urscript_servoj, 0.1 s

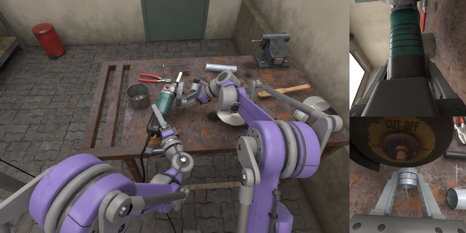R joints 6 32 114 46 76 95, 586 -82 15, 22 66 -72, 94 -34 -2, 35. L joints -36 22 153 -97 56 7, 474 41 97, 94 35 -3, -2 -2 -100, 59. Torso joints 279. Camera 33 -5 665, 59 -4 -80, -7 -100 0
servoj([0.1103, 0.5663, 1.9940, 0.7975, 1.3184, 1.6558]) # right
rq_move(143) # right
servoj([-0.6255, 0.3786, 2.6626, -1.7006, 0.9857, 0.1285]) # left
rq_move(67) # left
set_torso([0.279])

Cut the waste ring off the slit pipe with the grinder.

servoj([0.1089, 0.5709, 2.0016, 0.7920, 1.3142, 1.6567]) # right
rq_move(252) # right
servoj([-0.6175, 0.2903, 2.5875, -1.5887, 0.9496, 0.2131]) # left
rq_move(95) # left
